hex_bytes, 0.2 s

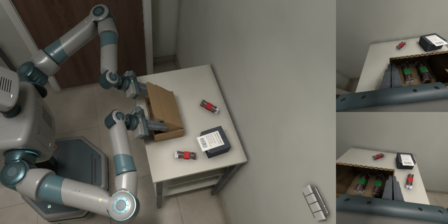R 16 1157 554, 78 60 18, 22 1 -98, 2. L -32 1157 757, 78 60 19, 25 -1 -97, 2. Base. Camera 1296, 3 88 48, 100 -3 0

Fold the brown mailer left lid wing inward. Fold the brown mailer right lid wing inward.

8098087FE800800800FFD8017FB806800800800FFF800800800
